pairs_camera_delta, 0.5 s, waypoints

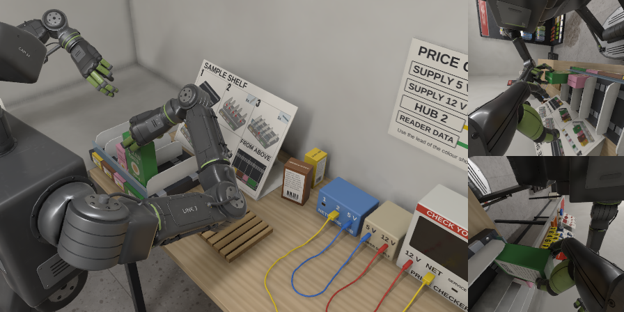R -260 -36 1186, -46 24 85, -75 42 -52, 40, tips 15 19 124, 23 74 126, 6 74 125, -10 43 56, -22 42 51. L -360 -209 1265, 64 48 60, -29 -58 76, 69, tips 15 -5 124, 24 -89 125, 6 -89 125, -10 -40 66, -22 -39 60. Base. Camera 887, 0 -80 -61

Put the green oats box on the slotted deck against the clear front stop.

R: position x=+0 y=+24 z=+19 rotation rx=-0.1 ry=+0.3 rz=-0.3 grip=-15 thumb thumb_x=+1 thumb_y=+18 thumb_z=-4 index index_x=-1 index_y=-9 index_z=-2 middle middle_x=-1 middle_y=-8 middle_z=-2 ring ring_x=+0 ring_y=-1 ring_z=+0 little little_x=+1 little_y=-1 little_z=+1 | L: position x=+0 y=+0 z=+0 rotation rx=+0.0 ry=+0.0 rz=+0.0 thumb thumb_x=+0 thumb_y=+1 thumb_z=+0 index index_x=+0 index_y=+0 index_z=+0 middle middle_x=+0 middle_y=+0 middle_z=+0 ring ring_x=+0 ring_y=+0 ring_z=-1 little little_x=+0 little_y=+0 little_z=+0 | base forward=+0 left=+0 turn_left=+0.0
